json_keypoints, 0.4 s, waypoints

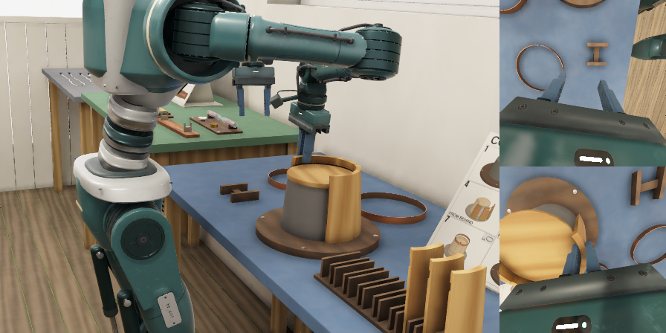R 395 -57 968, 0 9 -100, 2 100 9, 12. L 401 219 1023, -4 -25 -97, -98 22 -1, 61. Base. Camera -355 -1211 1330, 45 85 -28, 89 -45 4
{"right": {"points": [395.2, -67.6, 1087.0, 394.4, -72.8, 966.1, 395.1, -40.9, 968.9]}, "left": {"points": [406.0, 249.0, 1138.8, 361.4, 228.1, 1022.2, 439.9, 210.5, 1023.1]}, "base": [0.0, 0.0, 0.000]}

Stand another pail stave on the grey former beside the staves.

{"right": {"points": [395.9, -68.4, 1084.9, 394.8, -79.5, 963.5, 395.9, -36.7, 967.2]}, "left": {"points": [406.0, 249.0, 1138.8, 361.4, 228.1, 1022.2, 440.0, 210.5, 1023.1]}}
